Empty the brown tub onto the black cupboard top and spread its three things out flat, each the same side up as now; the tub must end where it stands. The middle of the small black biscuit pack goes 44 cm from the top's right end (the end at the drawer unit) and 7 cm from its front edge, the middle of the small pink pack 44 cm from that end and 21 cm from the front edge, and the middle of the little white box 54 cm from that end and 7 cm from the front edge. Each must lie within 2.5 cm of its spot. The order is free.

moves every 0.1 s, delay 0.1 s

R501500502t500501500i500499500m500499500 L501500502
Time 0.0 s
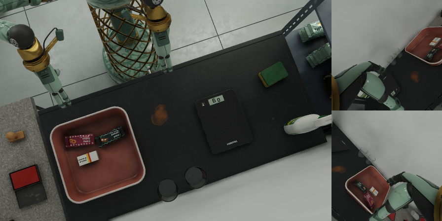C582 R431725300500600500533500406080t513490603i518589604m503590605e375699345 L501729326499600500467500594081t513510603i518411604m503411605e536679386

R500505499t500509501i500491501m500491500 L507500504
R499513495500501499500t500505501i500495501m500498500 L516500507
R498524489500502498500t500521503i500487502m500491500 L525500510
R497533484500503496500t500505500i500496500m500495500 L533500513
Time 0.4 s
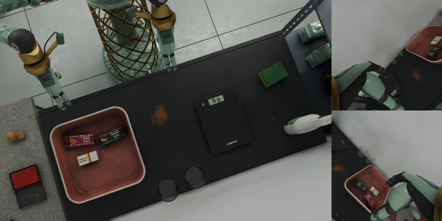C582 R430729297501600500532500405075t513496605i518582605m503585605e375700344 L506729327499600500467500594081t513510603i518411604m503411605e539680388

R495539481500504495500 L538500515
R495541479500504495500t500502500i500498500m500498500 L540500515
R494542479500505494500t501522499i499485500m500491500 L540501515
R494543479500505493500t500498500i500501500m500499500 L540500515
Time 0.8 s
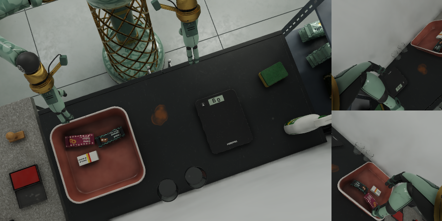C582 R429747288509600501527499404060t513505605i518576606m503579605e373708343 L523729333499600499467500594081t513510603i518411604m503411605e549687399

R494543479500505493500t500492499 L540500516
R493543478500506494500 L540500516
R494542478500505494500 L539500515
R494542478500505494500 L536500513e509524512
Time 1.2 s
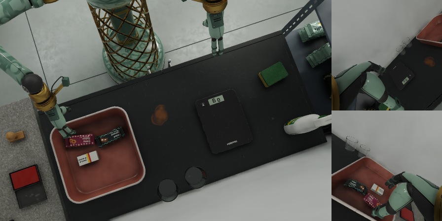C582 R426766278519598501519498402063t513502605i518578606m503578605e374713340 L540729340499600499467500594081t513510603i518411604m503411605e557699410

R494541479500505494500 L532500512e506520508
R495539480500504495500 L527500511
R496532483500503497500 L520500509
R496524487499502498500 L515500507
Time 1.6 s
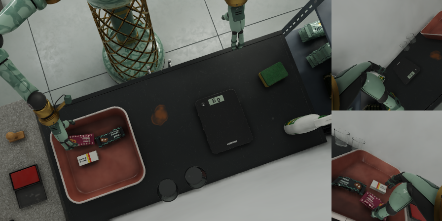C582 R424784268527596501512498401064t513501605i518578606m503578605e380717333 L554729344499600499467500594081t513510603i518411604m503411605e560708416

R497515492 L509499505
hold
hold
L499500501
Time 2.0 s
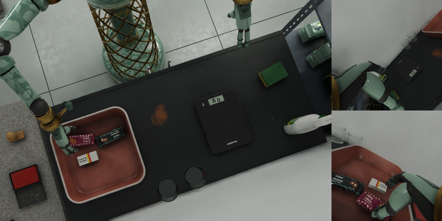C582 R423790265528596500511497401064t513501605i518578606m503578605e384720329 L557729345499600500467500594081t513510603i518411604m503411605e560710417

hold
hold
R501500504
hold
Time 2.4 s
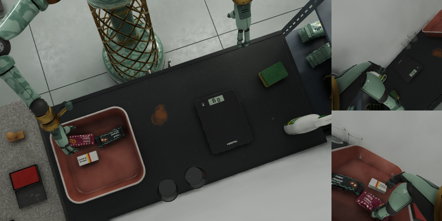C582 R423790265528596500511497401064t513501605i518578606m503578605e384720329 L557729345500600500466500594081t513510603i518411604m503411605e560710417

hold
R500502502
R499514501500501500500
R498526501
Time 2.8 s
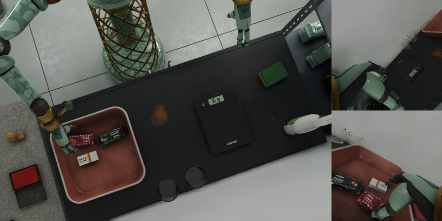C582 R423791265528596500511497401064t513501605i518578606m503578605e384720329 L557729345500600500466500594081t513510603i518411604m503411605e560710417

R499531501
R499530501500501500500
R500523502
R500515502
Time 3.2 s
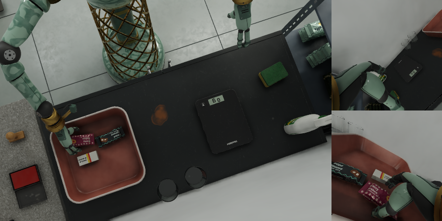C582 R423804265528596500510497401064t513501605i518578606m503578605e388727327 L557729345500600500466500594081t513510603i518411604m503411605e560710417

R500507503
hold
hold
hold
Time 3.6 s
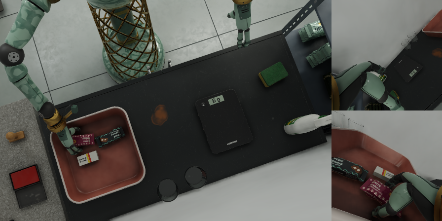C582 R423807265528596500509497400064t513501605i518578606m503578605e389731326 L557729345500600500466500594081t513510603i518411604m503411605e560710417

Rt500503500i500498500m500496500
R500500502t500511500i500490500m500488500
Rt500511500i500490500m500488500
Rt500509500i500490500m500495500
Rt500503500i500496500m500496500
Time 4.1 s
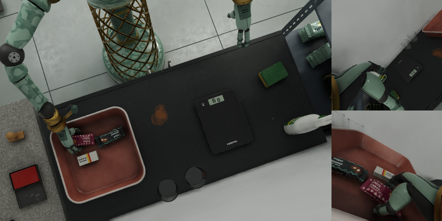C582 R423807265528596500510497401048t513509605i518570606m503569605e390731326 L557729345500600500466500594081t513510603i518411604m503411605e560710417

Rt500499500i500500499m500499500
Rt500503499i500497499m500497499
Rt500508499i500494499m500496499
R501498503t500511498i500493499m500495499
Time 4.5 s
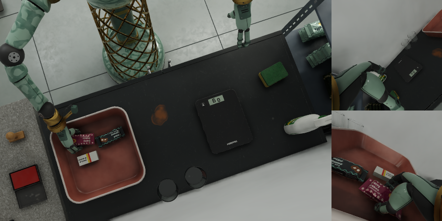C582 R423807265528596500510497401042t513512605i518566605m503566605e390731326 L557729345500600500466500594081t513510603i518411604m503411605e560710417

R501491503t500511498i500493499m500495499
R501482503t500509499m500495500
R503472503t500505500i500496500e492483504
R507464504t500503500i500498500e490481505
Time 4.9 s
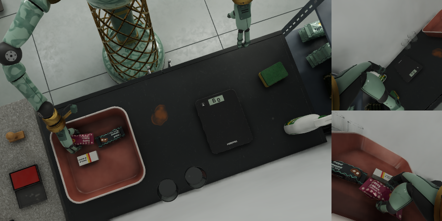C582 R423803265528596500510497401033t513517604i518562605m503564605e388728327 L557729345500600500466500594081t513510603i518411604m503411605e560710417

R515462505500499500500t500503500e494483504
R522464506t500503500e500485500
R525472506t500502500i500499500
R523482505
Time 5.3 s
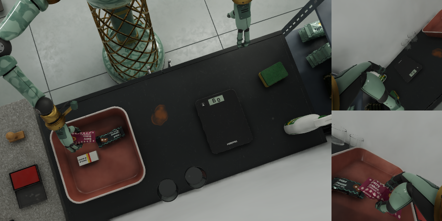C582 R429787266528596500510497401034t513515605i518561605m503562605e385720329 L557729345500600500466500594081t513510603i518411604m503411605e560710417

R514491504t500502500m500498500
hold
hold
hold
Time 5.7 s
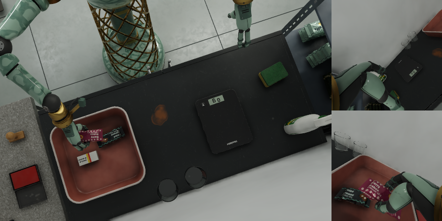C582 R436782267528596500510497401035t513514605i518561605m503562606e386718328 L558730345499600500466500594081t513510603i518411604m503411605e560710417

hold
hold
R499500501
Ri500500501
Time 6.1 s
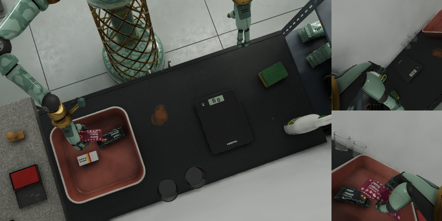C582 R435782267528596500510497401035t513514605i518561605m503562606e386718328 L557729345500600500466500594081t513510603i518411604m503411605e560710417

hold
hold
Ri500499499
R502500502m500497499
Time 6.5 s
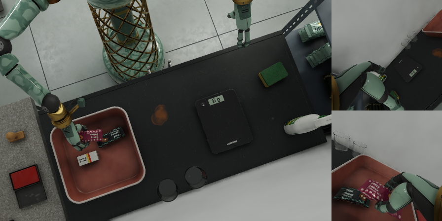C582 R435782267528596500510497401035t513514605i518562606m503562606e386718328 L557729345500600500466500594081t513510603i518411604m503411605e560710417

R516499504
R531499507499499500500i500499500
R543498508
R549497509500499500500
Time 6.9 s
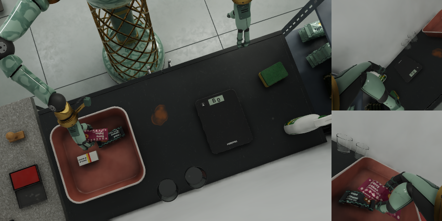C582 R442782268528596500511496401035t513514605i518561605m503562606e390718326 L557729345500600500466500594081t513510603i518411604m503411605e560710417

R551497509500499500500
R550498509e537503489
R549498509499499499500e539506491
R548499509e540507494
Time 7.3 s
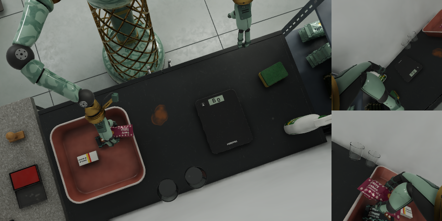C582 R465781271527596500512496401035t513514605i518561605m503562606e404718320 L558730345500600500466500594081t513510603i518411604m503411605e560710417

R547504509500499500500
R546511509500498500500
R543520508
R537529507499499499500
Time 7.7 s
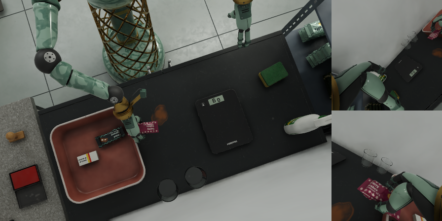C582 R487783275527596500514496401035t513514605i518561605m503562606e423721319 L558729345500600500466500594081t513510603i518411604m503411605e560710417

R525535505
R514537503
R505534502
R500528502
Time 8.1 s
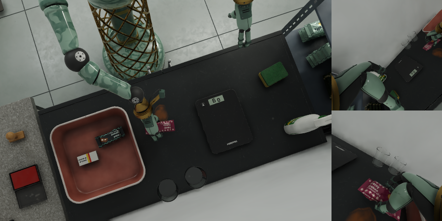C582 R500798276528596500515496401035t513514605i518561605m503562606e439733324 L558730345499600500466500594081t513510603i518411604m503411605e560710417

R498520502
R497513503
R497506503
hold
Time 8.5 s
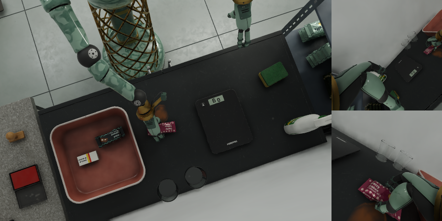C582 R501808276528596500515495401035t513514605i518561605m503562605e444742330 L558729345500600500466500594081t513510603i518411604m503411605e560710417

hold
hold
R497499503m500498500
Rt500498500i500504500m500503500
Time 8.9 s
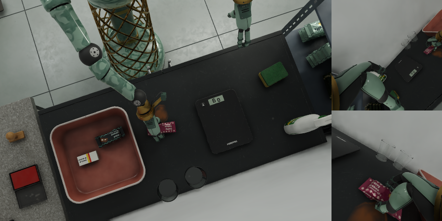C582 R501808276528596499515495401034t513514605i518561605m503562605e445743330 L558729346500600500466500594081t513510603i518411604m503411605e560710417

R497498503t500490501i500513501m500512501
R497496503t500484500i500518500m500518500
R496486503i500515499
R495474503500499500500t500492499i500508499
